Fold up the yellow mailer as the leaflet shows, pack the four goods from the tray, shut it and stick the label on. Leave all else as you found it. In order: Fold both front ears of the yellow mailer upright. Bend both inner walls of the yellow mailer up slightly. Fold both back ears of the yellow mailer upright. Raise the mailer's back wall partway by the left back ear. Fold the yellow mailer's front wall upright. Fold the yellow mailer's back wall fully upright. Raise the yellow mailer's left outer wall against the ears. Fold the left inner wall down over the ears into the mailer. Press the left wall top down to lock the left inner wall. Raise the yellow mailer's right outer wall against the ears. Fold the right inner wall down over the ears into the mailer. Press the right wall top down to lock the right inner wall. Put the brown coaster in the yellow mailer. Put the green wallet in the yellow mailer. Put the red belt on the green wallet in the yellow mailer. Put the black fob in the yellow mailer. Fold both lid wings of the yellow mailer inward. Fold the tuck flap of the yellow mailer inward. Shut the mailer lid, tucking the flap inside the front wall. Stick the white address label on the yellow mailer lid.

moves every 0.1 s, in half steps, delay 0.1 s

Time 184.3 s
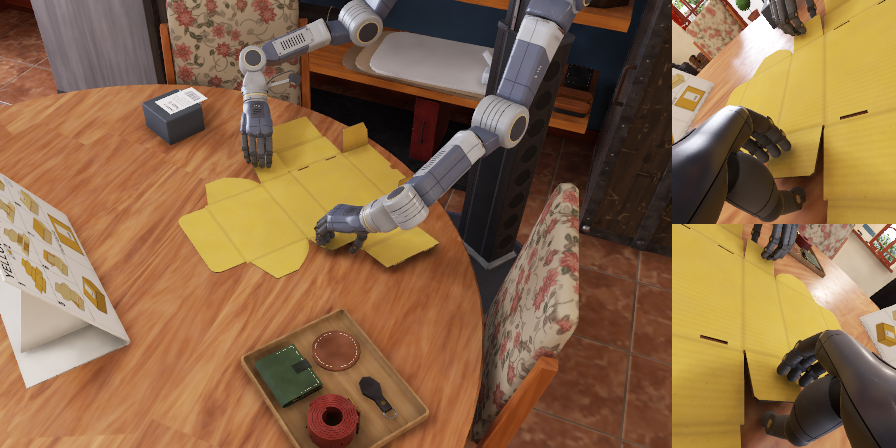C543 R462756581502598483513483402043t515518624i521576625m504576625r488576622l472578609e521698650 L510756507485598509583517447043t515482624i521424626m504424625r488423622l472422609e591696538

R532474461500504500500 L477474545500496500500
R527454462500508500500 L476454541500492500500
R527456462498514499500 L476456541500488500500
R527470458498518499500 L473470542500482500500
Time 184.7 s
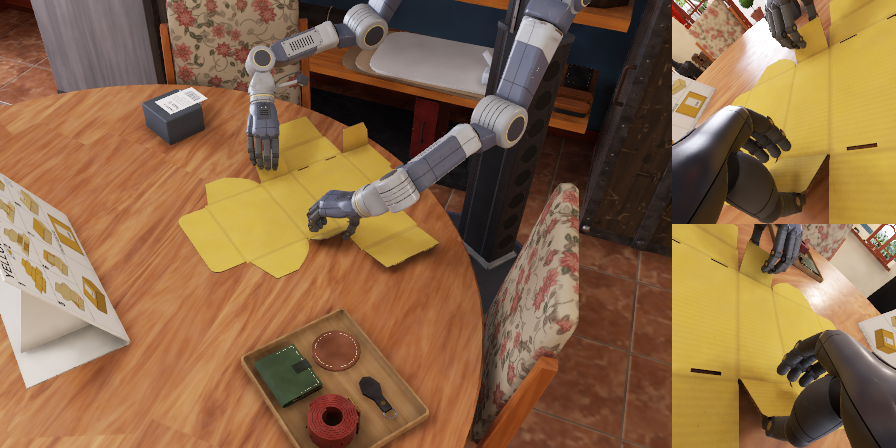C543 R467750573502599483510483402045t514516624i521576625m504576625r488576622l472578609e525700649 L505751515485599508585517450045t514484624i521424626m504424625r488423622l472422609e592699543

R525482457500522500500t501502500 L469482541500478500500
R525490455500526500500t501503500 L468492541500474500500t502498500
R525502455500528500500 L469502541500472500500t502497500
R525510457500528500500 L472510540499472502500
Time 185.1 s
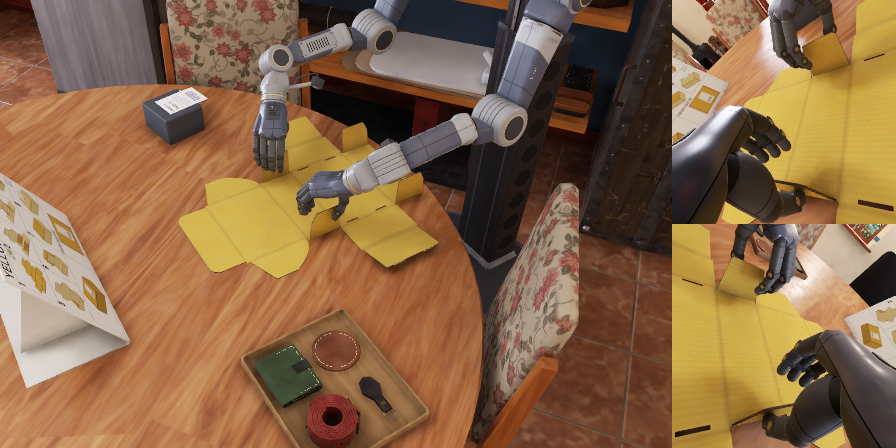C543 R472746564499598483494483402044t514516624i521576625m504576625r488576622l472578609e531703648 L498746524485599506592517464045t514484624i521424626m504424625r488423622l472422609e594703549

R521518462499524502500 L476520535499476502500
R519528470498518501500 L481528530499482502500
R514534479500512500500t502503500 L485534523500488500500
R511534484500508500500 L491534518500492500500
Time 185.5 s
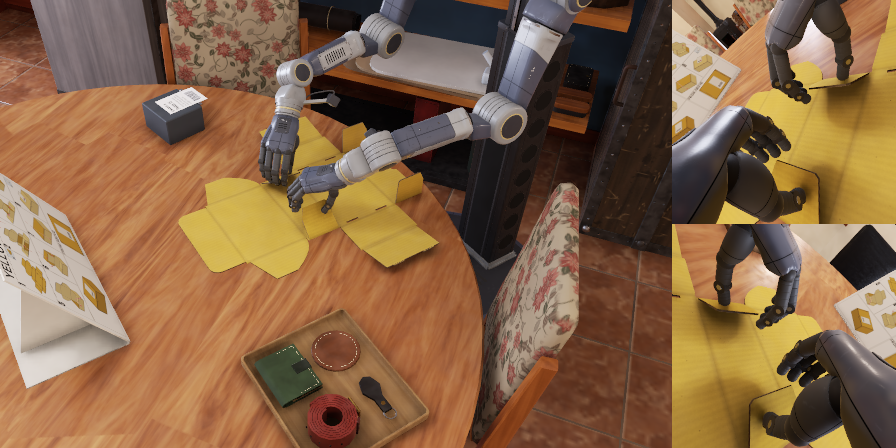C543 R477750555496598483477482404043t514518624i521576625m504576625r488576622l472578609e535705646 L492750531483599503597517481043t515482624i521424626m504424625r488423622l472422609e595705555

R507524491 L495522509
R504508501t501501500
R508500509500498500500 L509502505502504501500
R514490516500494500500t502500500 L521492508502506501500
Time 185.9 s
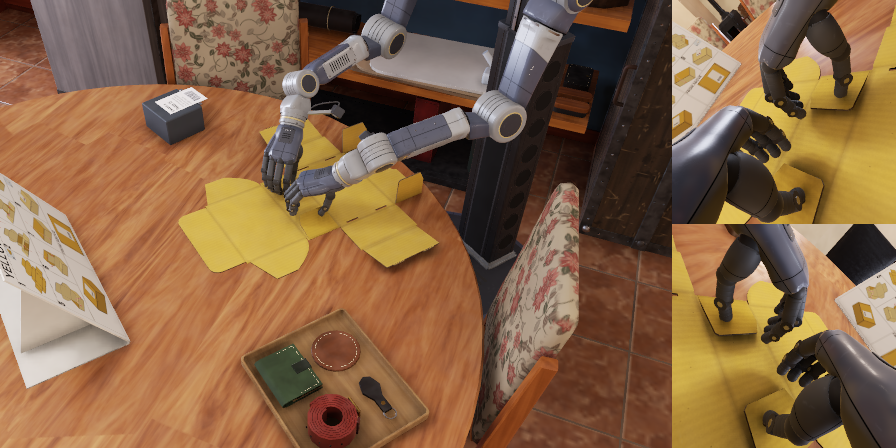C543 R478754553495598483474482405041t514519624i521576625m504576625r488576622l472578609e536705645 L491754533483599502597517484043t514482624i521424626m504424625r488423622l472422609e595705556

R529478531500490500500 L540478513500510500500t503500500
R543470546500486500500t501497500i500501500m500501500r500501500l500501500 L559468519500516500500t501499500i500501500r500501500l500501500
R555478547502482499500 L570474518498524499500t500501500m500501500
R557490539506478500500t499495500i500503500m500503500r500503500l500503500 L566484515497532497500t499498500i500503500m500503500r500503500l500503500
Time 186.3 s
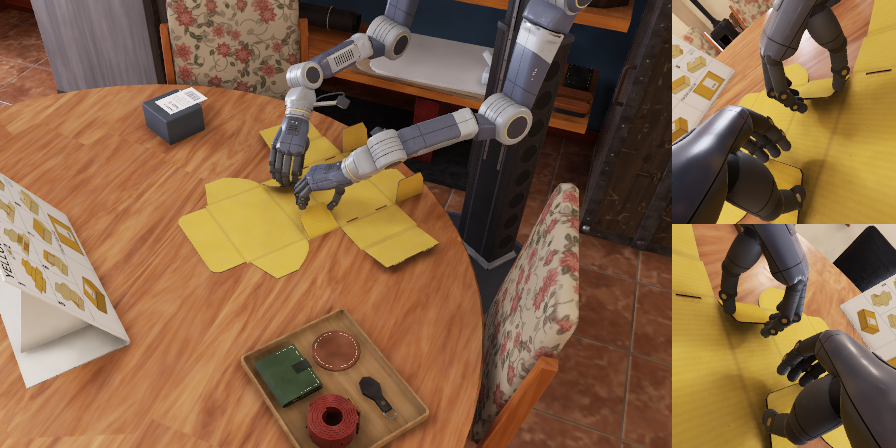C543 R484751559496599483480483403041t516519624i521576625m504576625r488577622l472578609e541708650 L498751536484599504596517477041t516480624i521424626m504424625r488423622l472422609e601708559

R555502524511478499500r500503500 L556490501495540495500t499495500m500501500r500503500
R552508509515480498500t499496500i500504500m500503500r500504500l500504500 L546490490492546491500t500487498i500507499m500503499r500505500l500504500
R554512501517482499500t499497500i500503500m500503500r500503500 L542490485490550491500t501477494i500512497m500506498
R552512498516482501500t499496500i500504500m500503500r500503500l500504500 L542490485490552491500t502477493i500513497m500508498r500504500l500504500
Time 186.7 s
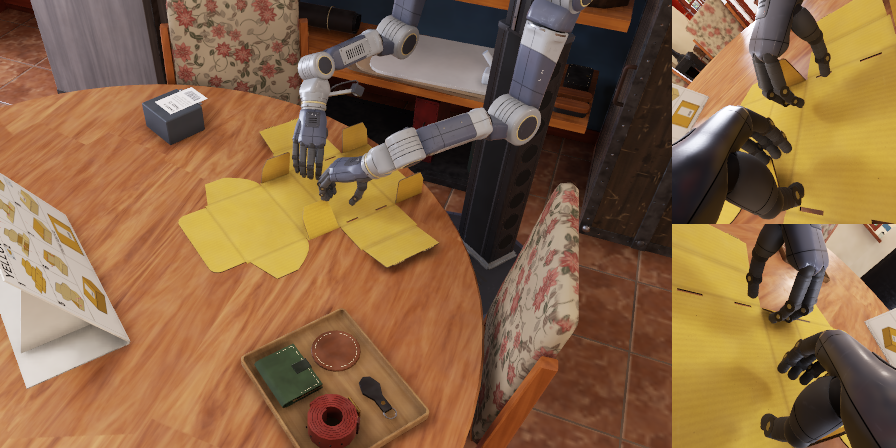C543 R496751565499600490496490401049t516515624i521579625m504579625r488580622l472582609e545709654 L511748537488599504586512450033t515475624i521428625m504426625r488427622l472425609e603708558

R550518493513484499500m500503500 L539488486490550491500t502480493i500512497m500508499r500503500
R541524487511490499500t500498500 L537490488492546491500t501492498i500506499r500503500l500503500
R529528487506494500500r500501500 L528492489494534492500t498520507i500492503m500499502
R515530490 L518494495495522495500
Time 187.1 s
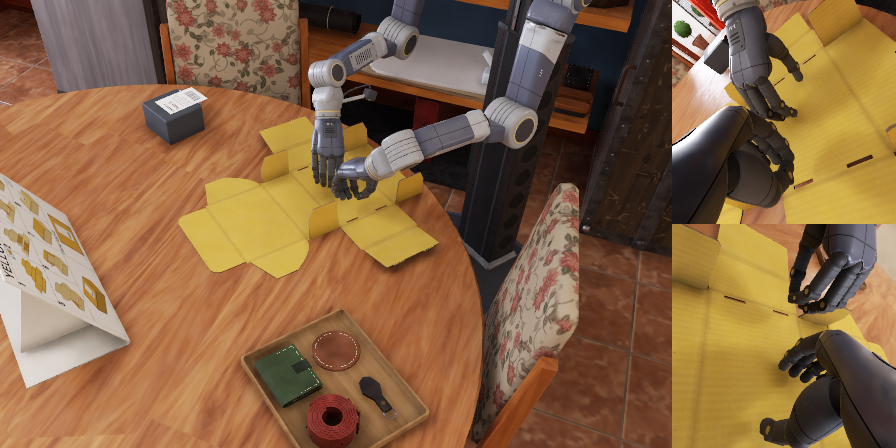C543 R506755564500600501507501400056t515511624i521583625m504583625r488583622l472586609e545709652 L520746533495600499562503422000t517452617i521441622m504435623r488431622l472429609e600705551

R508524494 L509496498499510498500
R506520502
L500500500
R503522505i501505501m500501501
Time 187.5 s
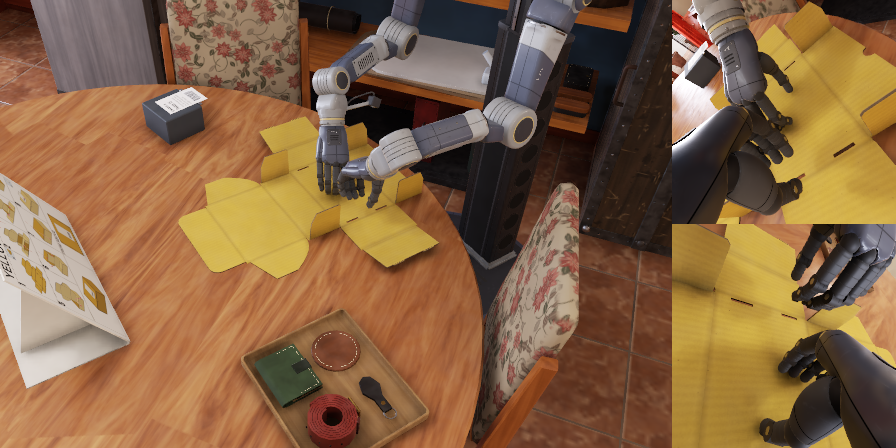C543 R508757562499600500508500400055t515511624i521579625m504582625r488583622l472586609e545709652 L522745532497600498554500416025t515473625i521433625m504433625r488432622l472430609e598704549

Ri501506501
Rt500501500i501507501
R505522505i500508501
Ri500509501m499502501
Ri500510501 L498500499
Rt500502500i501511500
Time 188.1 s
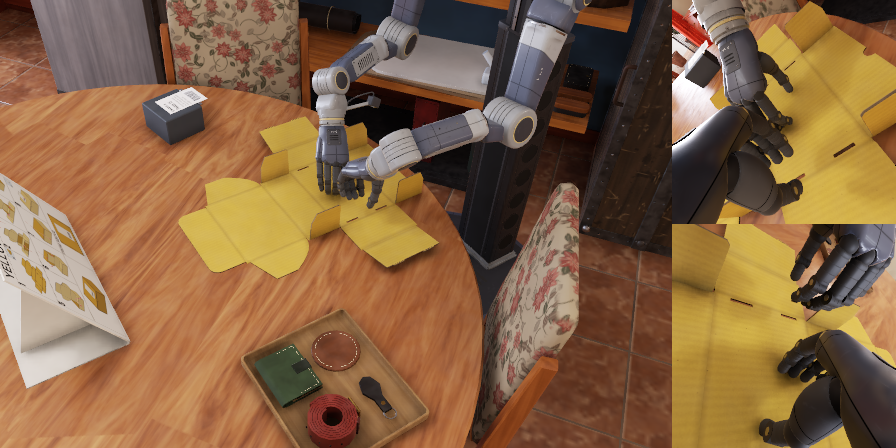C543 R508757562499600499508499400055t515510624i521578625m504582625r488583622l472586609e545709652 L522745532497600498554500416026t515474625i521433625m504433625r488432622l472430609e598704549

Ri501512500
Rm499503501
Rt500502501i500510500
Rm499503501
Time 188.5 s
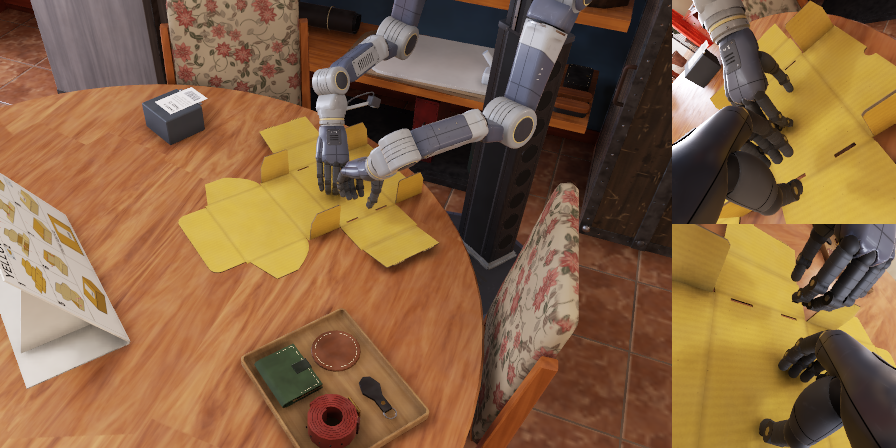C543 R508757562499600499508499400057t515510624i521583625m504582625r488583622l472586609e545709652 L522745532497600498554500416026t515474625i521433625m504433625r488432622l472430609e598704548

L491500495
Rt500503500i500504499m500502500 L477500487
Rt501509499i500496500m500499500 L459500478
Rt501518498i500490500m500497500 L442500469
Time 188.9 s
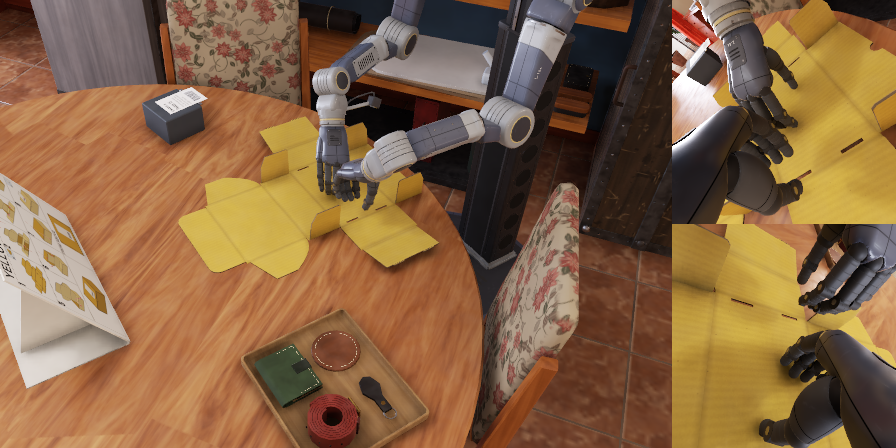C543 R508757561499600500508500400061t515510625i521590625m504582625r488583622l472586609e545709651 L519745530497600498554500416026t515474625i521433625m504433625r488432622l472430609e596703547

Rt502525496i499486500m500495499 L438500463t500499500i500501500m500501500r500501500l501501500
Rt501521497m500496500 L445500466
Rt501509499i500488500m500499500 L454500470t500496499r500502500l500503500
Rt499483502i500495500m500504501r500499500l501499500 L463500477t500491498i500504499m500501500r500502500l500502500
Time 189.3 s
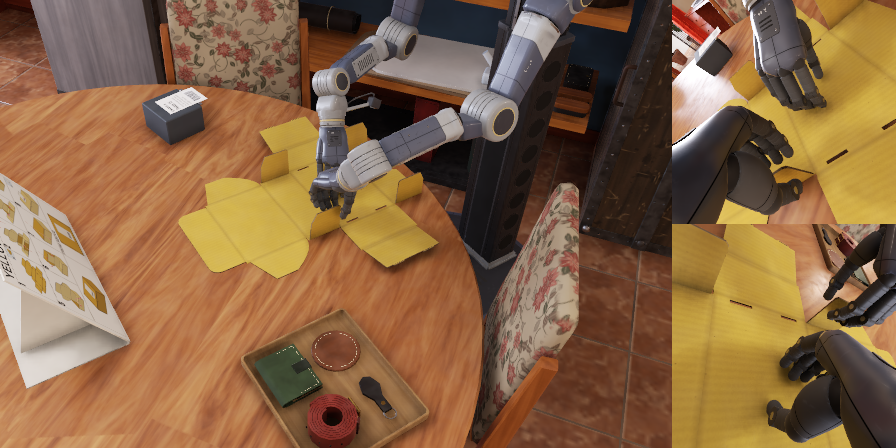C543 R508758560500600499508499400036t516531622i521586625m504577624r488583622l472586609e545709651 L506746523497600499554500416024t515473625i521434625m504433625r488433622l473431609e584693540

R502520513506500500500t499480503m500506501r499500500l501500500 L475500487t500498500i500501500m499500500r500504500l500504500
Rt499480502i500495501m500506501r500501500 L489500495t501492498i500505499m500502499
Rt499480502i500494501m500506501r500501500 L498498499t502484495i500509498m500505499
Rt499480501i500494501m500505501 Lt501500500i500501500m501500500
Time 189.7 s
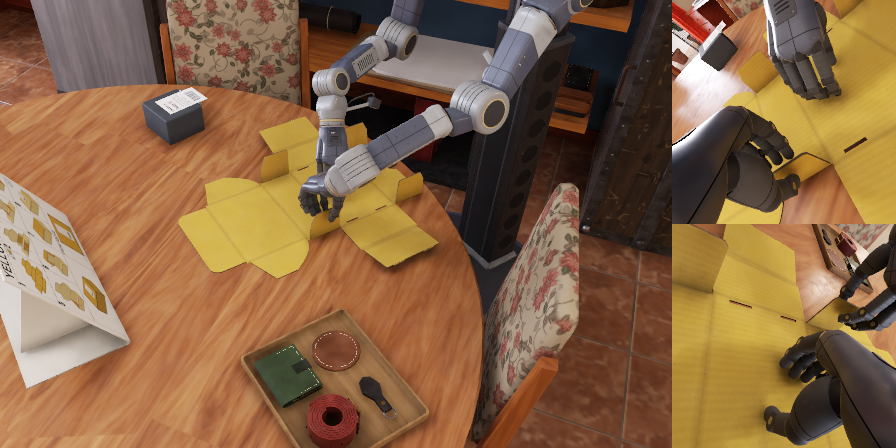C543 R508757561500600499508499400048t516521623i521586625m504581625r487583622l473586609e545709651 L502746520497600499554500416014t516465623i521437625m504435625r488437622l473435609e578686537

Rt499482500i500493500m500504501 Lt500495498i500503499m500502499
Rt499485500 L499500502t500495498i500503499m500503499r500501500l500502500
Ri500492500 Lt501486495i500508498m500505499r500503500l500503500
Rt500497500i500491500 Lt502484493i500509497m500505499r500504500l500504500
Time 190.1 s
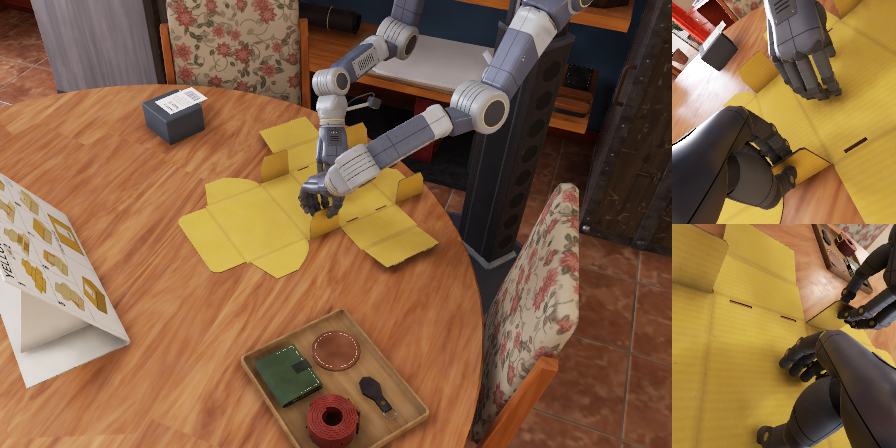C543 R508757561499600499508499400067t515503624i521586626m504584625r487584622l473586609e545709651 L501746520497600498554500416002t516458621i521442624m504438624r488438622l472436609e578686537

Rt500499500i500491500 Li499509497m500504499
Rt500502500i500490500m500502501 Lt501487495i499511496m500504499r500503500l500503500
Rt500504500m500501501 Li499512496r500504499
Rt500505500i500489499 Lt501486494m500504499
Rt500507500 Lt502484493i500513495m500505499r500504498l500502500
Rt500508500i500490499
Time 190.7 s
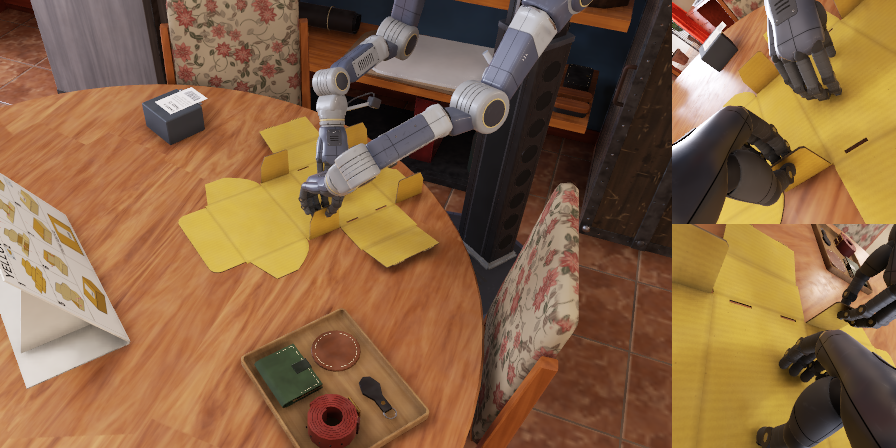C543 R508757561499600499508499400066t515503624i521584625m504584625r487584622l473586609e545709652 L501746520497600498554500416000t516455621i521443624m504441624r488442622l472441609e578686537

Rt500509500m500499501 L503498503498500501500t502483492i499513495l500502500
Rt500510500i500498500 L509496505497500503500i498514495m501505498
Rt500510500i499499500m500498501 L516494509493500510500r501502499
Rt501510500i499501500m500497501 L527492516486500521500e565560527
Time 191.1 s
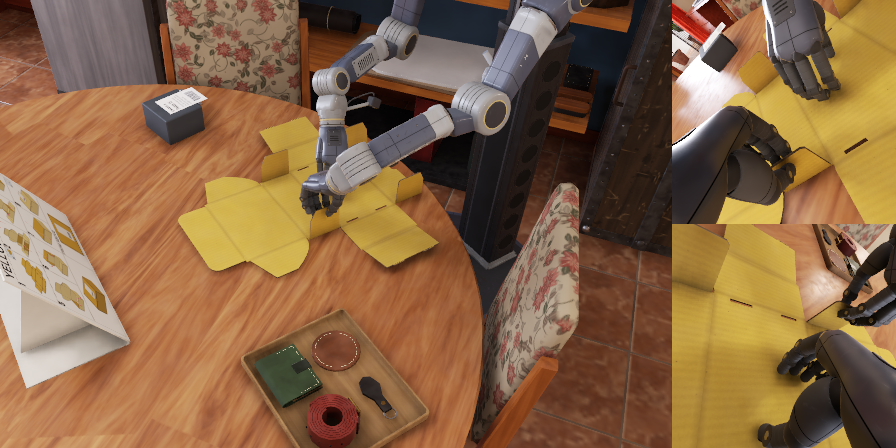C543 R508757561499600499508499400059t515506624i521577625m504585625r487584622l473586609e545709652 L502745520495600497554500416000t516455621i520443624m504442624r487442621l472443609e580688537

Ri499502501 L535494524479500531500e587574544
Rt501509500i500503501m500496501 L540496528474500540500t503481491i500514494m500506498l500501500
Ri500505501 L541502531470500546500
Ri500506501 L543506531471502544500
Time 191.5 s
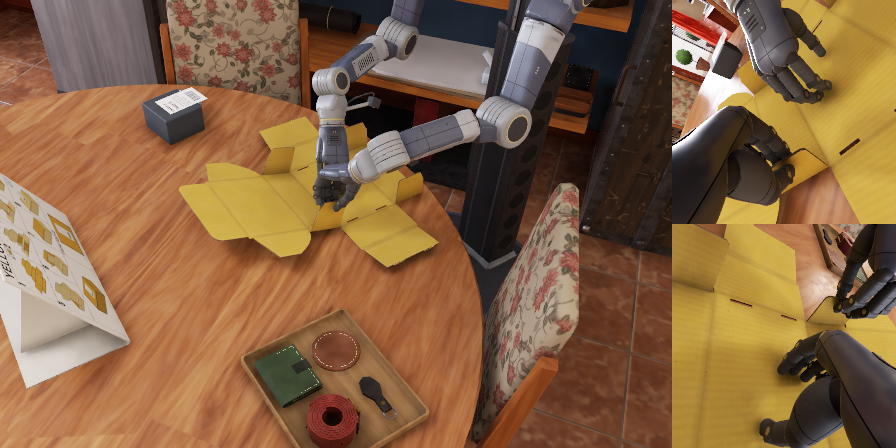C543 R508757561499600499508500400054t515511624i521576625m504585625r487584622l473586609e545709651 L507744524473595483554500416000t515456621i519443625m504442624r488442621l472443609e597703547

Ri500507500m499495501 L542510529478502533500
Rt500505501i500508501 L538516526486500521500i501515494r500501500l500501500
Rt500504501i500509501m499494501 L535520523492500512500
L533526522
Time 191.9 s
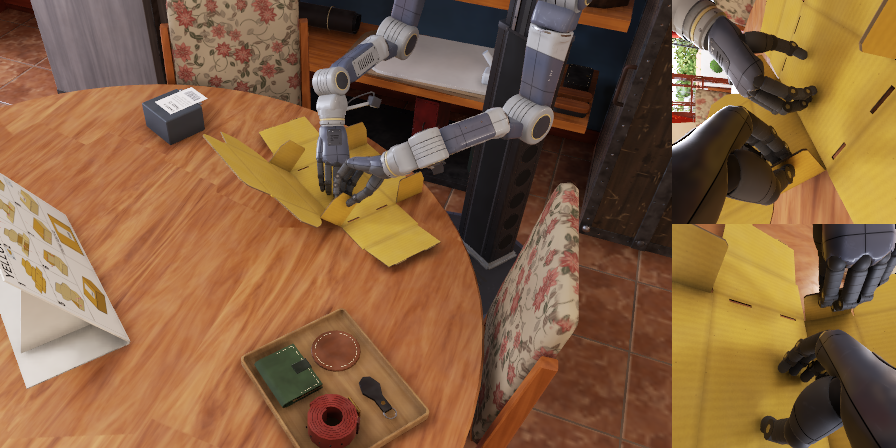C543 R508757561499600499508499400055t515513624i521581625m504585625r487584622l473586609e545709651 L514744528450580467554500416000t514456621i519443625m504443624r488442621l472444609e613711564

Rt501503500i500505500 L529532521t505480491
Rm499494500 L526536518l501501500
L521536514
Rt501502499i501502499 L514528510
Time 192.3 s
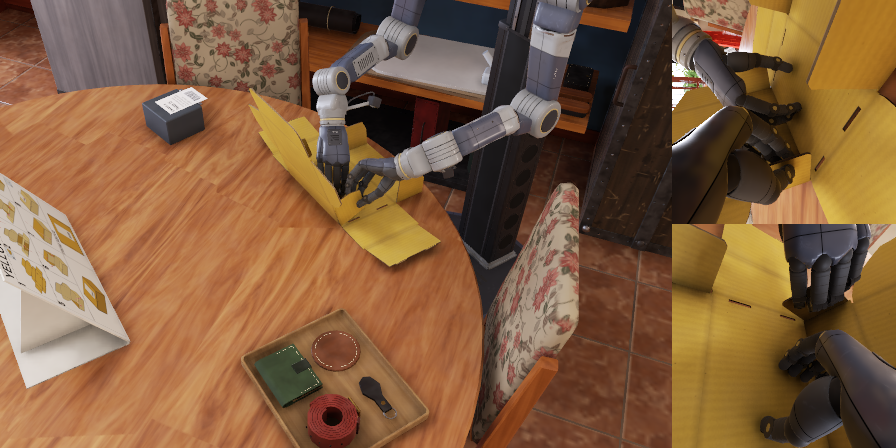C543 R508757561499600500508500400056t515513625i521585626m504584626r487584622l473586609e545709651 L520749532447578466554500416000t514456622i521443625m504443624r488443621l472444610e619712571

L509520507
Ri501501499 L504512501
Rt501502500i500499500 L499502498t506479490i499516493r499500500l499502499
Ri500497500 L491492495
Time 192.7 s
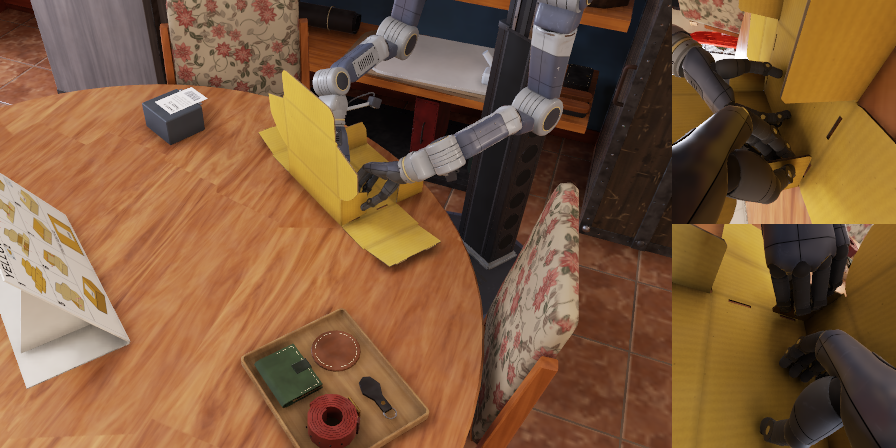C543 R508757561499600500509500400058t515511624i522586625m504582625r487584622l473586609e545709651 L522752533447578466554500416000t515456622i521443625m504443624r488443621l473444610e620712573

L484482491
L479478486r501503499
Ri499498501m500496501 L479478486
Rt501502501 L481484486l502502499
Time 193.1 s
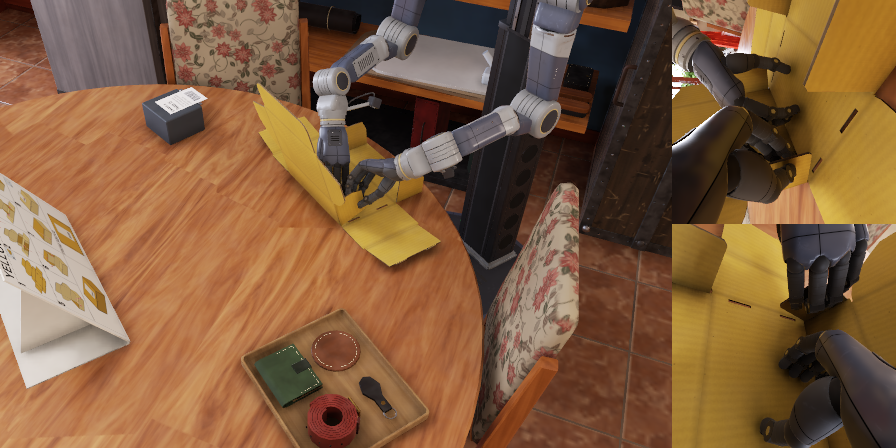C543 R508757561499600500508500400057t515511624i522584625m504582625r487584622l473586609e545709651 L519748532448579467554500416000t516456622i522443625m504443625r487443621l471444609e618712570

L486490492t502488495i499509497m500503499r500501500l501501500
Ri499498500 Lt500499500i500501500m500501500r499500500l500499500
Rm500497500 L498500499t500501500i500498500m500499500r499498500l499497500
Lt500502500i500497500m500497500r500497500l499496500
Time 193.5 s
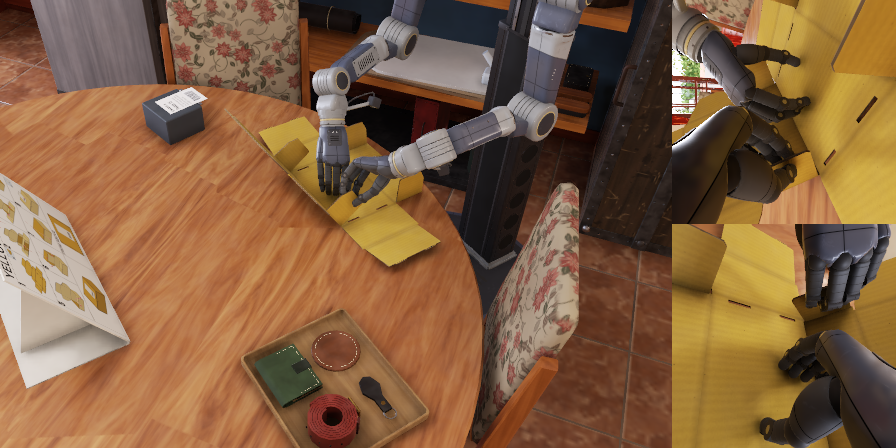C543 R508757561499600499508500400056t515511625i521583626m504582626r487584622l473586609e545709651 L517746530448579467554500416000t516457622i522443625m504443625r488443621l472445609e616711567

Rm500498500 Lt500503500i500496500m500496500r500496500l500495500
Ri500498500 Lt500507500i500495500m500495500r500496500l500492500
Rt501502500 Lt499509501i500497500m500497500r500496500l500492500
Lt499508501i499498500l501494500
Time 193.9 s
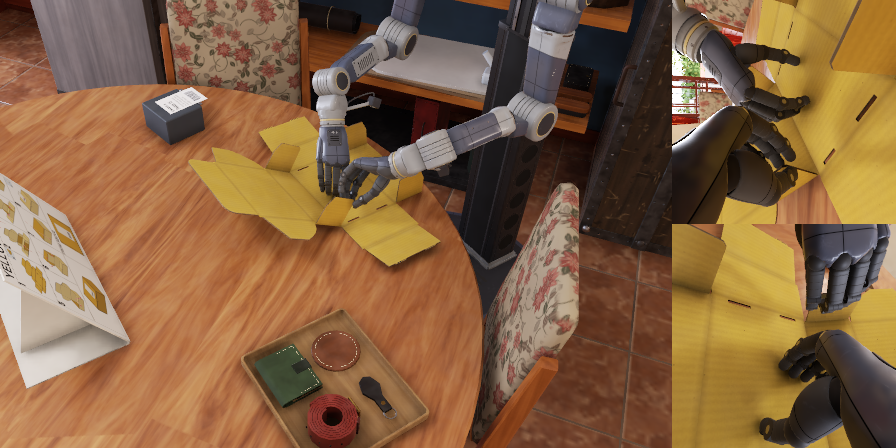C543 R508757561499600500508500400056t515511625i521583626m504581625r487584622l473586609e545709651 L517746530448579467554500416007t516460623i522439625m504439625r487439621l471439609e616711567

Rm500499501 Lt499505501l501498500
Lt500503501
Rm500499500 L503500503t500502501i500499500m500499500r500499500l501500500
Rt501501499 L512500508501500498500
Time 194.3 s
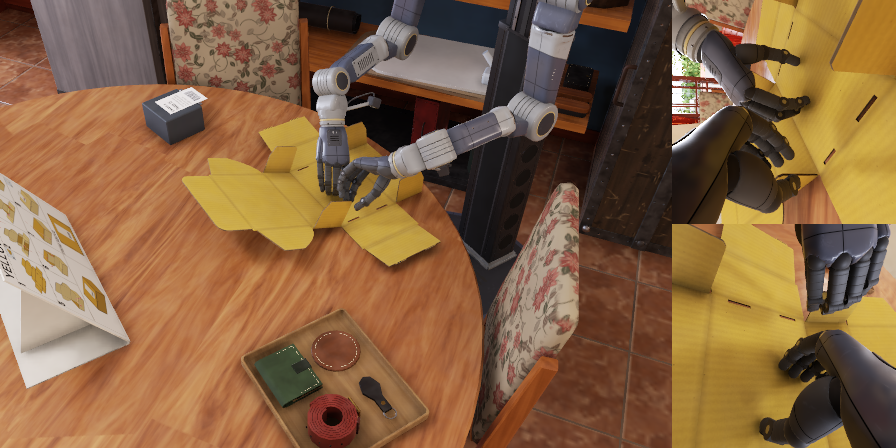C543 R508757561499600500508500400056t515511625i521583626m504582625r487584622l473586609e545709651 L517746530448579467554500416017t515469624i521437625m504437625r487436621l472434609e616711567

Rm501500500 L524500517504500495500t500502500i500498500m500498500r500498500l501498500
Ri499497500 L540502528505500491500t500502500
Rt501501500 L551502533507500490500t500503500i500498500m500497500r500498500l500497500
Rm500500501 L555502534508500488500
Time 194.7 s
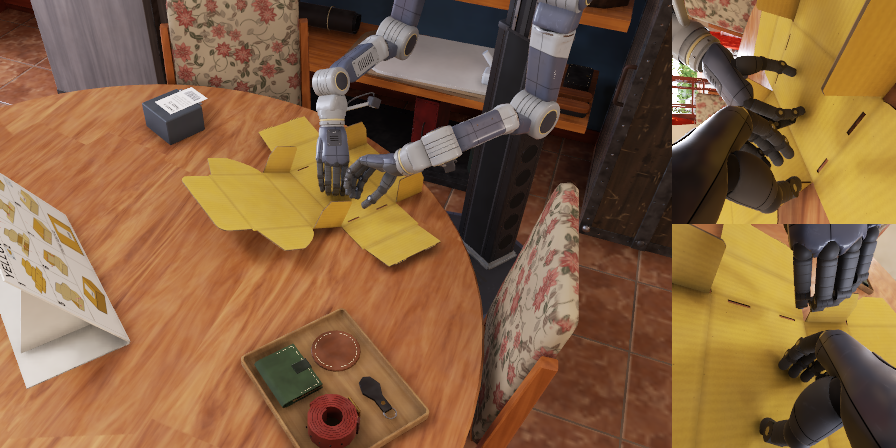C543 R508757561499600499508499400056t515511624i521583625m504582625r487584622l473586609e545709651 L522746533451581469554500416021t515471624i521435625m504435625r487434621l473432609e619712571

L548502530507500490500t500502500i500498500r500498500
Rt501501501m500501501 L535502523504500493500
L519502514504500495500
Ri499496500 L507500506
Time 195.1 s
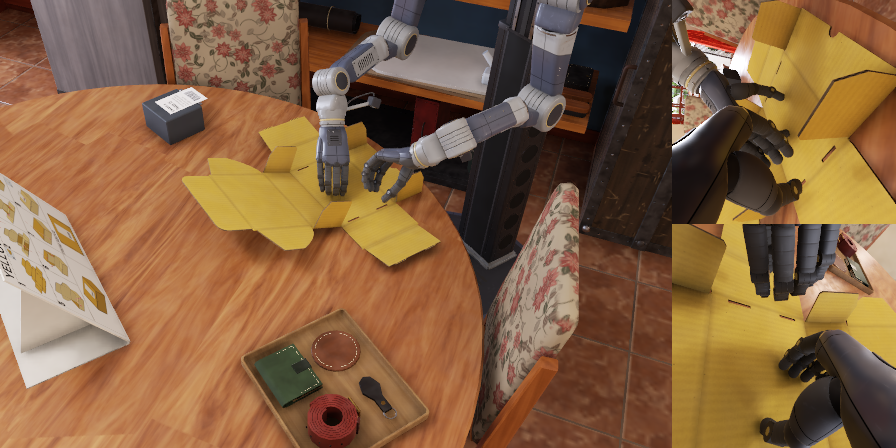C543 R508757561499600499508499400056t515511624i521583625m504582625r487584622l473586609e545709651 L532747540457586472554500416025t515473624i521433625m504433625r487432621l472431609e623712577

hold
Ri500496500
Rm500502501
L507500506
Rm499502501 L522500517500498500500
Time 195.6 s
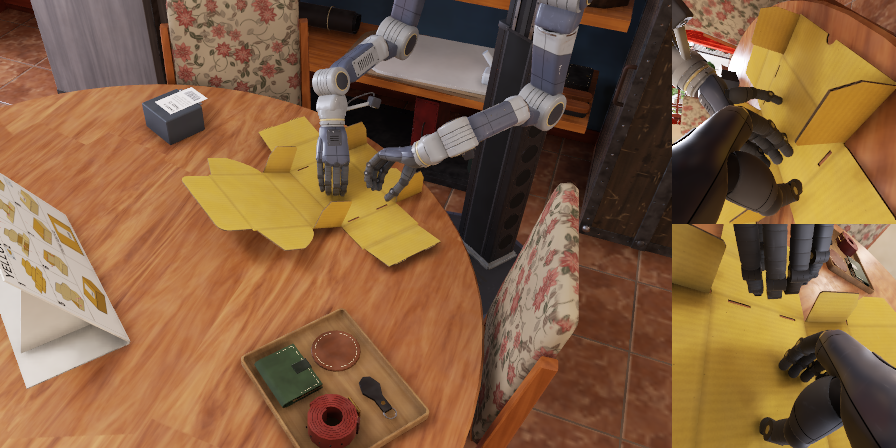C543 R508757561499600500508500400056t515511624i521583625m504582625r487584622l473586609e545709651 L533747540458587473554500416025t515473624i521433625m504433625r487432621l472431609e623712578

Rt501500501 L538500527t500499500i500501500r500501500l500501500
Rt501500500m499503501 L548502535498498499500
L552502538t500498500i500501500r500503500l500502500
L546502534t501493499i500502500m500501500r500502500
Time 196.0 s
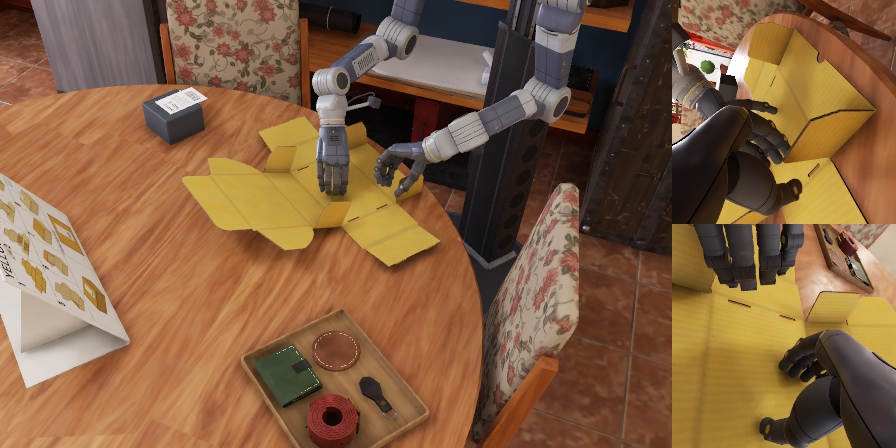C543 R508757561499600500508500400055t515512625i521583625m504582625r487584622l473586609e545709651 L541747546458587472555500416025t515473624i521433625m504433625r487433621l472431609e629711586

L533502524t500499500m500502500r500504500l500504500
Rt501499500m499503501 L518502511t500496499m500501500l500503500
L507502504t499500500i500502500m500502500r500502500
Rm499504501 L499500502t500497500i500504500m500505500r500503500l500503500
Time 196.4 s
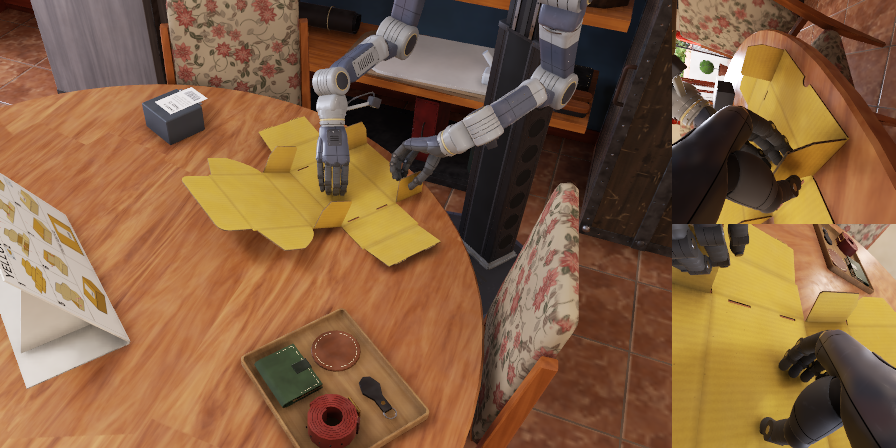C543 R508757561499600500508500400055t515512624i521583625m504582625r487584622l473586609e545709651 L548747551458586472555500417019t515469624i521435625m504435625r487436621l472435609e634708595

Li500504500r500503500
Lt500500501i500502500m500502500
Lt500497499i500502499
Lt500499500i500502500m500501500
Lt500497499i500501500r500501500l500502500
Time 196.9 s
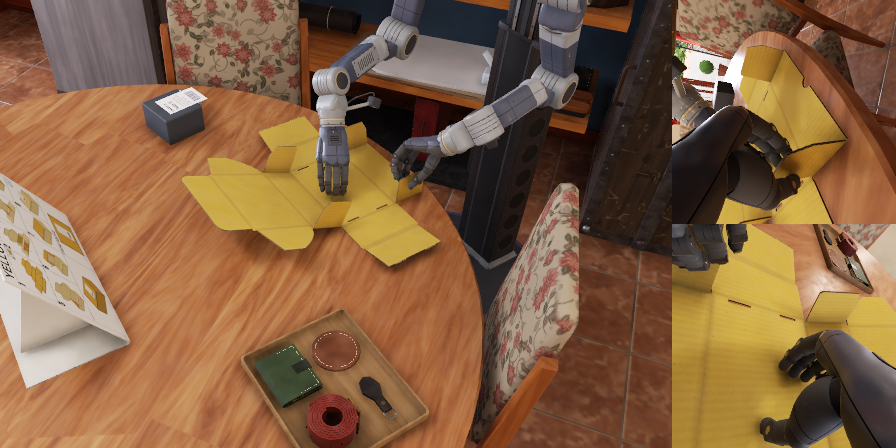C543 R508757561499600500508500400056t515511624i521583625m504582625r487584622l473586609e545709651 L548747551458587472555500417012t515466624i521440625m504438625r487440621l472438609e634708595

Rt501498501m499505501 Lt500500501m500502500
Lt500499500r500501500
Lt500495498i500503499m500501499
Lt500499500i500499500m500501500
Lt500496499i500502500m500501500
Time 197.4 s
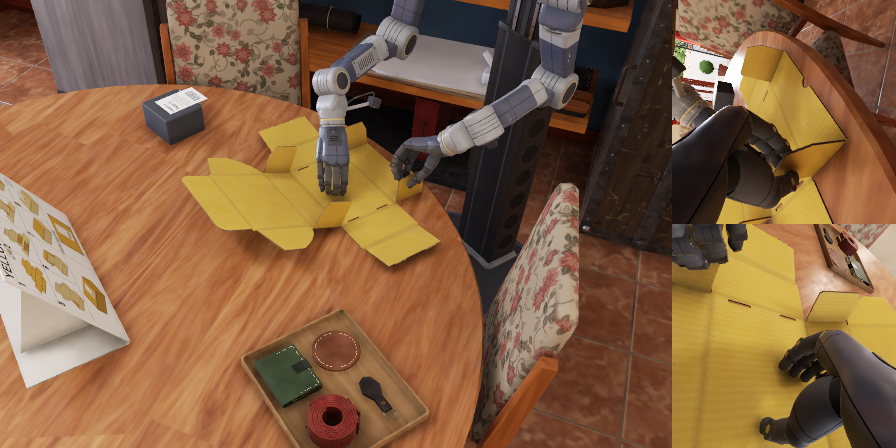C543 R508757561499600500508500400056t515512625i521583625m504583625r487584622l473586609e545709651 L548747551458587472555500417006t515463623i521442625m504441625r487441621l472440609e634708595

Ri501497500 Lt501493498i500503499m500502499
Rt501497500 Lt501491497i500505499m500502499
Rm500504501 Lt500495499i500502500r500505500l500504500
Lt500495499i500503499m500501500
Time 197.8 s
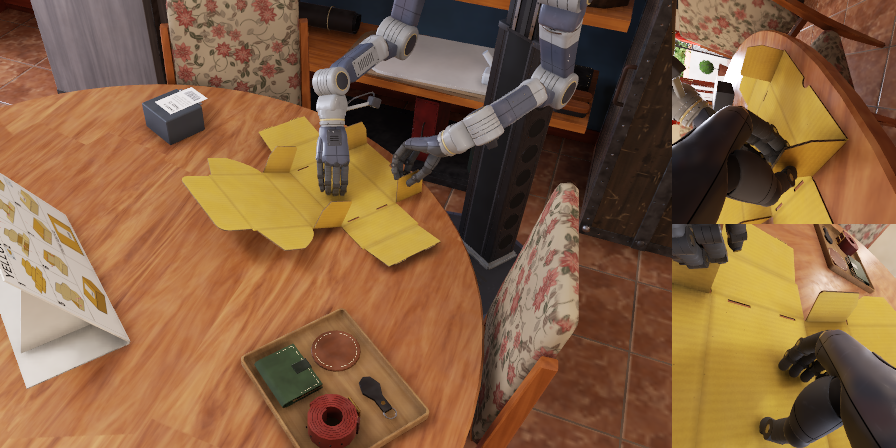C543 R508757561499600500508500400056t515512625i521583625m504583625r487584622l473586609e544709651 L548747551458587472555500417001t516458622i521443624m504442624r487441621l472440609e634708595

R504522509 L498498499t500496499
L495496496503500497500t501494498i500504499m500502500r500502499l501502500
Rt501497499i500497500 L486494492507500490500
Rm500504501 L477490487514500481500
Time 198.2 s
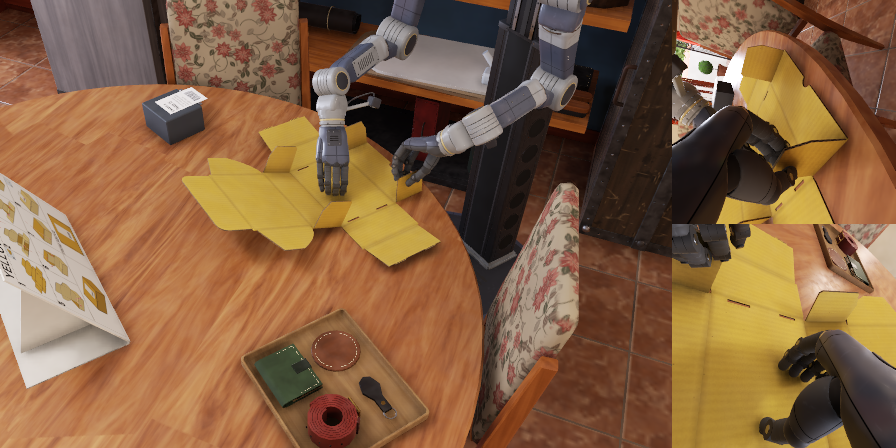C543 R508757561499600500508500400056t515512625i521582625m504583625r487584622l473586609e545709651 L548747551460588474555500416000t516458623i521444625m504443624r487444622l472444609e633708594

L470490481521500471500t500493498l500501500
Rt500498500 L463492475526498462500t499493498
L462496473530498454500i499504499m500502500r501501500
L462500474532500453500i499505498m500503499l500501500
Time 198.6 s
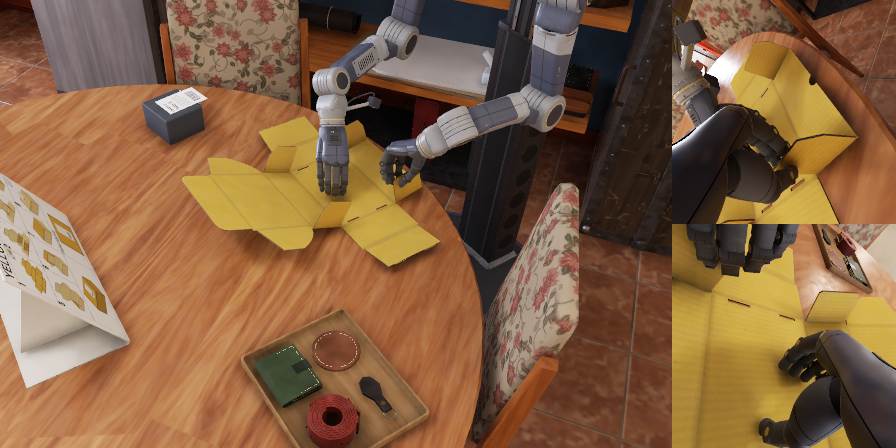C543 R508757561499600499508499400058t516510624i521583625m504583625r487584622l473586609e545709651 L542745547483598489555500417000t517458623i521444625m504443625r487445621l473445609e623712577

L463504475529500456500t498494498
L465508476523500465500i500507497r500501500l500501500
Rt499499501i499497501 L469514479518498474500t500495498i500504499
L472518482511498484500
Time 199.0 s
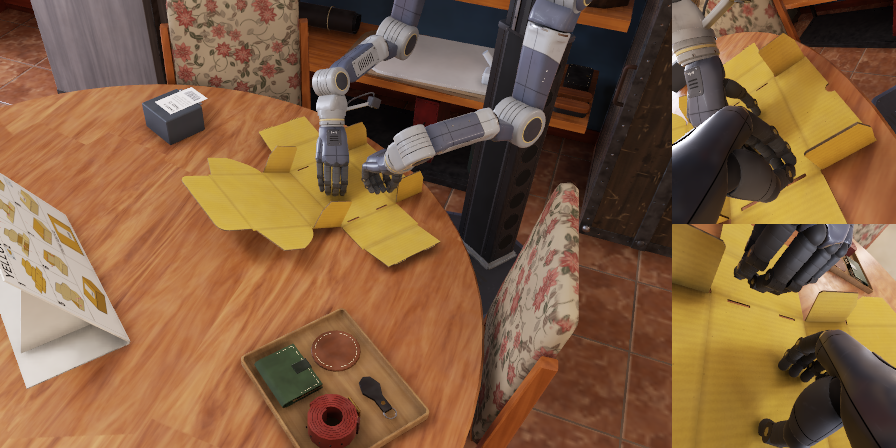C543 R508757561499600499508499400058t516510624i521582625m504583625r487584622l473586609e545709651 L536747543513599508555500416000t515455622i521445624m504446624r488445621l472446609e605708556

L475522485t500502502i500502501m500502501r500504500l500501500
Rm500503501 L480524488i500503501
Rt499500500 L484524491500500500500t500501502i500504500m500503501
L490518493t500499500i500502499m500500501r500501500
